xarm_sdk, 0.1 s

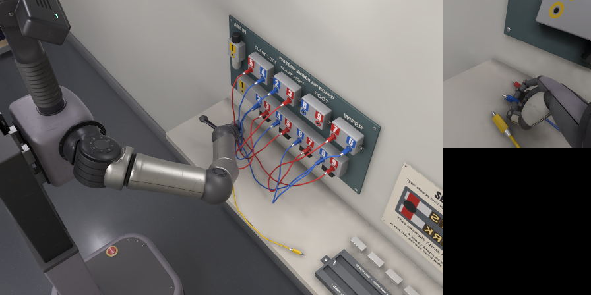R 541 -21 0, -3 52 -85, 100 5 -1, 1, tips 14 29 90, 18 47 91, 6 37 57, -9 34 51. Base. Camera -102 -914 1269, 36 52 -77, 80 -60 -4
arm.set_servo_cartesian([541.1, -20.5, 0.2, -179.6, -31.7, 92.4])
arm.set_gripper_position(6)
arm.move_thumb(13.9, 28.7, 89.7)
arm.move_index(17.9, 47.0, 91.2)
arm.move_middle(5.7, 36.8, 57.2)
arm.move_ring(-8.6, 33.9, 51.2)
base.move(0.0, 0.0, 0.0)

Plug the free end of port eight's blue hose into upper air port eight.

arm.set_servo_cartesian([535.5, -20.4, 19.4, -179.6, -31.7, 92.4])
arm.set_gripper_position(1)
arm.move_thumb(15.9, 39.7, 83.7)
arm.move_index(17.9, 36.0, 84.2)
arm.move_middle(5.7, 36.8, 55.0)
arm.move_ring(-8.6, 33.9, 49.2)
